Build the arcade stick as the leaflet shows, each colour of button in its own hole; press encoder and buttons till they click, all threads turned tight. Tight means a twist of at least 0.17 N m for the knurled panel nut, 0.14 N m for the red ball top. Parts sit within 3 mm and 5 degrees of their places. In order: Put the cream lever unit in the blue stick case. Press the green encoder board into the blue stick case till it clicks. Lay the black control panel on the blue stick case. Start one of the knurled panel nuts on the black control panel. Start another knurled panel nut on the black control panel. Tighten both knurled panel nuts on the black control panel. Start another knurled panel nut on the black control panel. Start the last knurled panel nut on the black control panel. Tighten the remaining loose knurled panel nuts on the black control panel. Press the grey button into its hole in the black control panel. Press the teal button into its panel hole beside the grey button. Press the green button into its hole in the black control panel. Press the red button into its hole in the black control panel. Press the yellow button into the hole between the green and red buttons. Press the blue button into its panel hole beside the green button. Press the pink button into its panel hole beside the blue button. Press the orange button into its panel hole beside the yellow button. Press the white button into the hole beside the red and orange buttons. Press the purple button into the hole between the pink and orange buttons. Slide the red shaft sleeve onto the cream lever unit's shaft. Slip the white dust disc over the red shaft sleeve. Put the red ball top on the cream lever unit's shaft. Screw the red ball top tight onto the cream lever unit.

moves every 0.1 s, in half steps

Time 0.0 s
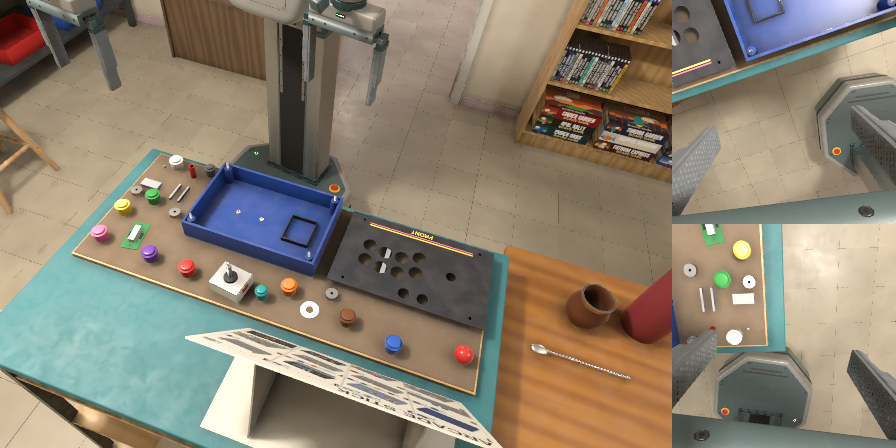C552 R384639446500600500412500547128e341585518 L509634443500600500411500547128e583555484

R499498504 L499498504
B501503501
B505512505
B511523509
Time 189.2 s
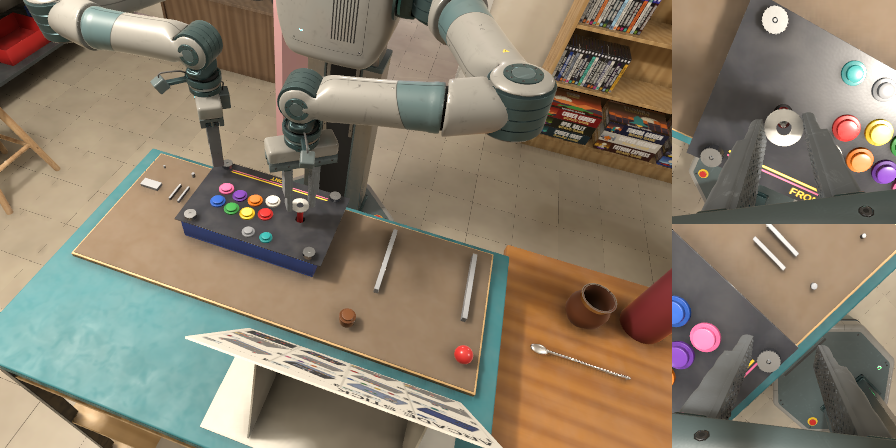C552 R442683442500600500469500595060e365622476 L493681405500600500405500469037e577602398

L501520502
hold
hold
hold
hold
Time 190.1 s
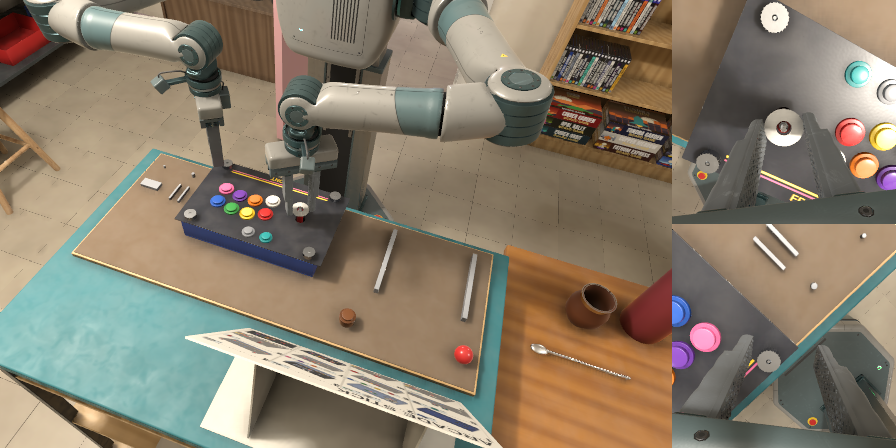C552 R442683442500600500469500595060e365622476 L493684405500600500405500469037e577604397

hold
hold
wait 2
L501506502
L501514502
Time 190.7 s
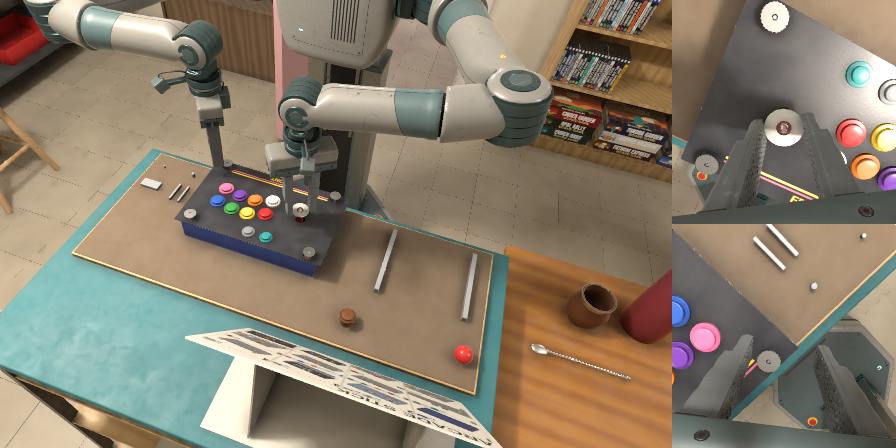C552 R442683442500600500469500595060e365622476 L493684405500600500405500469037e577605397

L501524502
L500530502
L500528502
L500522502
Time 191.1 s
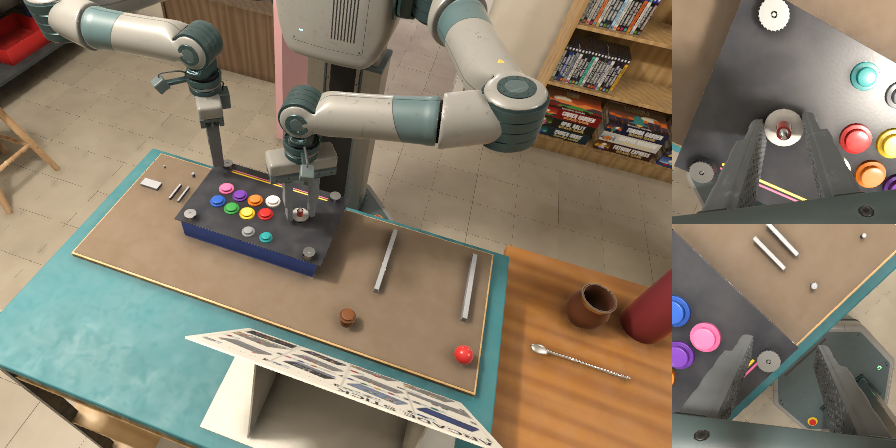C552 R442683442500600500469500595060e365622476 L493688405500600500405500469037e576607397

hold
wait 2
L501500502
hold
hold
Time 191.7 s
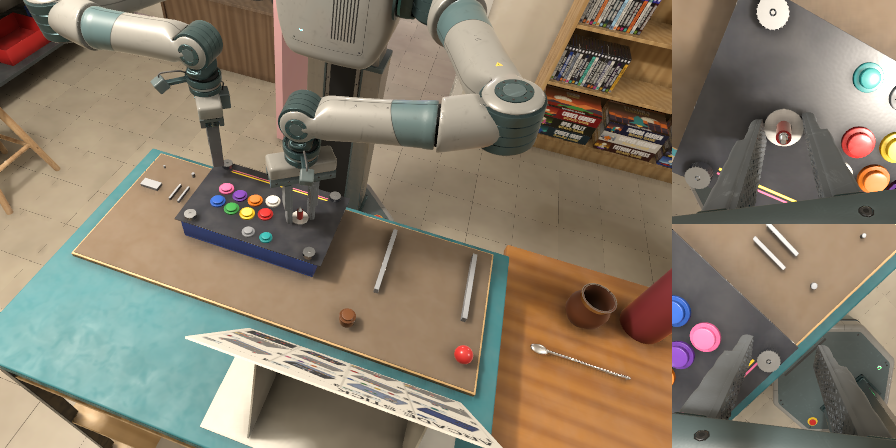C552 R442683442500600500469500595060e365622476 L493690405500600500405500469037e576609397

hold
L502496500500500500510
L502494500500500500509
L502488500
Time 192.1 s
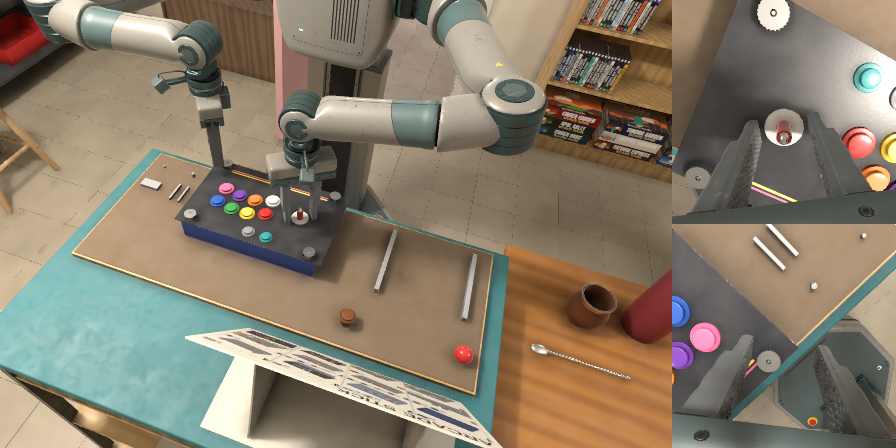C552 R442683442500600500469500595060e365622476 L493690405500600500405500469046e576608397

L501476502500500500503
L502454500
L507430497
L517414488
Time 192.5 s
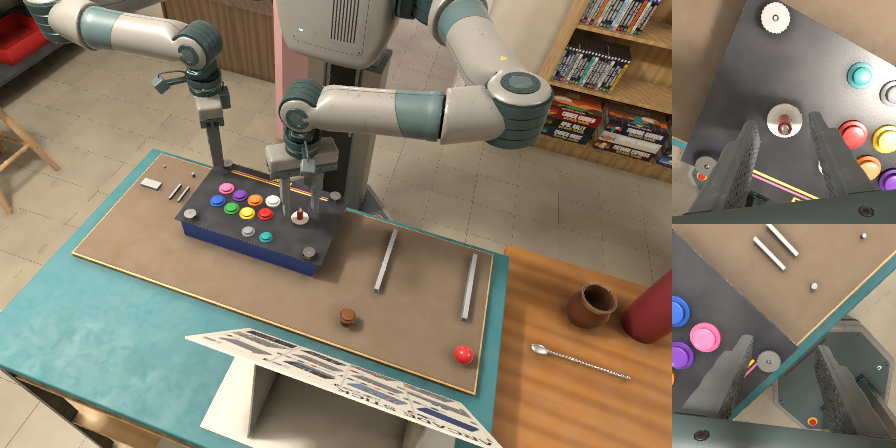C552 R442683442500600500469500595060e365622476 L493683404500600500405500469050e577605397

L533408475500498500500e533444510
L553420459
L571438445500496500500
L589466429
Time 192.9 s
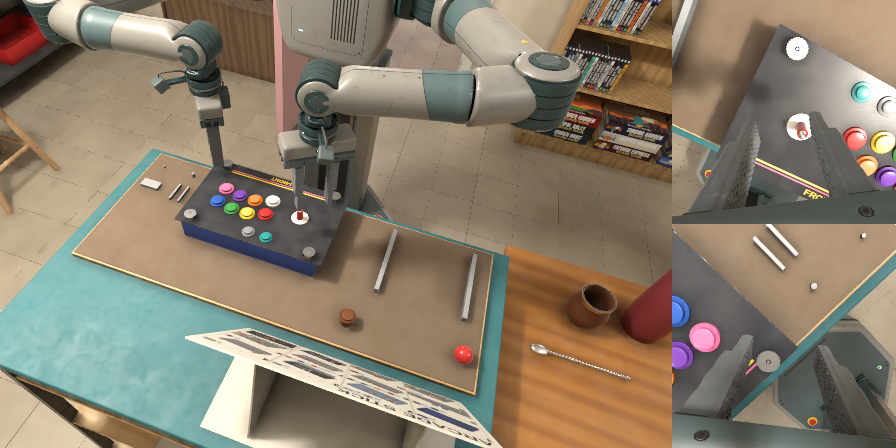C552 R442683442500600500469500595060e365622476 L500672399500600500405500468050e585597399

L601488419500496500500
L609508413500496500500
L612522411e580520525
L612530411498496500500e574522526
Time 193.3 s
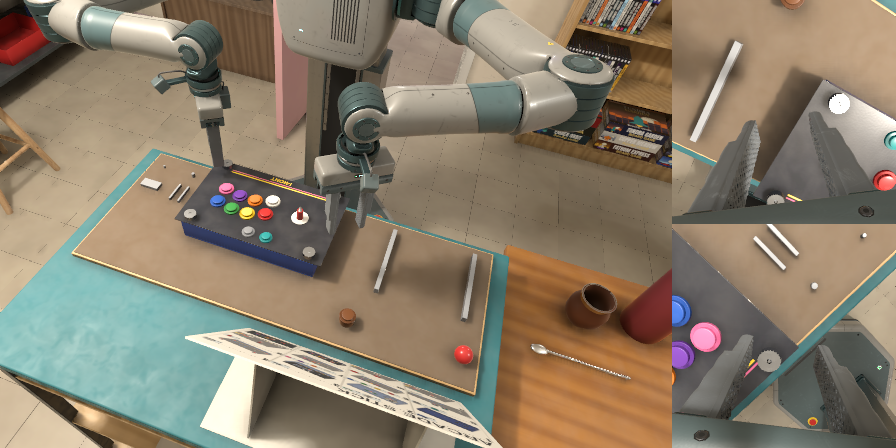C552 R442683442500600500469500595060e365622476 L518672383500600500406500466050e599599403

L612532411498496500500e568518526
L612534411498496500500
L612532411498496500500
L612534411499496498500
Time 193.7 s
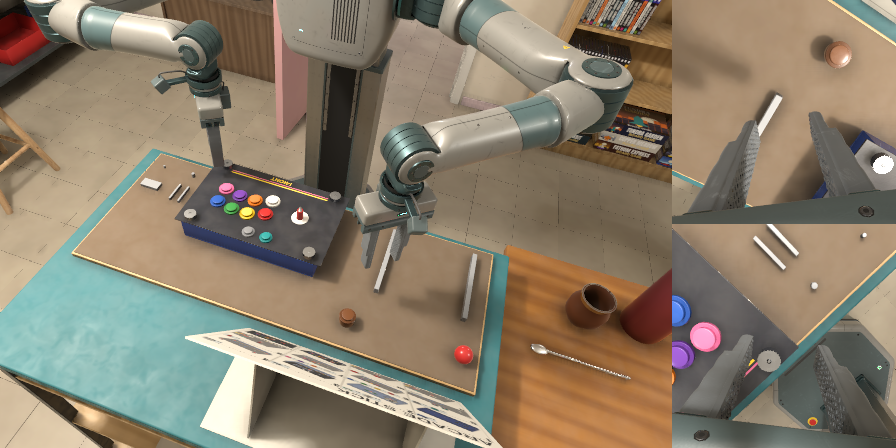C552 R442683442500600500469500595060e365622476 L535678369499600500407499464050e610602407

L612534411499496498500
L610534411499496498500
L610532411498496500500
L610532411498496500500
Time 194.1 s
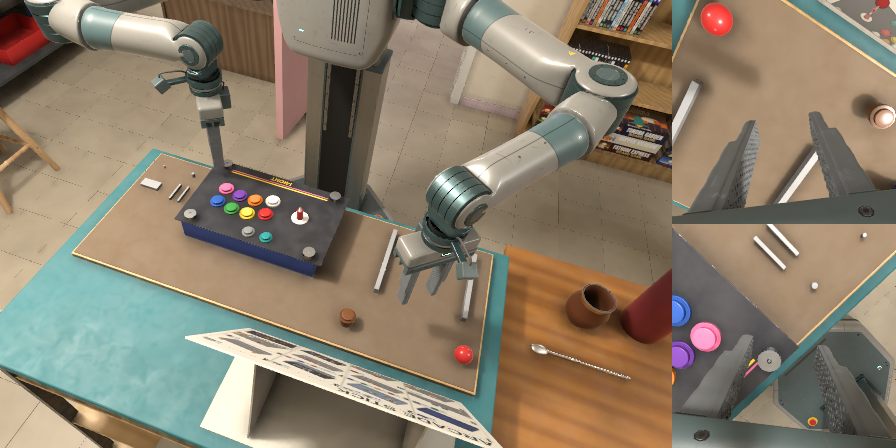C552 R442683442500600500469500595060e365622476 L550683356500600500407500463050e616606410

L610534411498496500500
L607532412498496500500e495518495
L599530419498496500500e487514493
L582522433
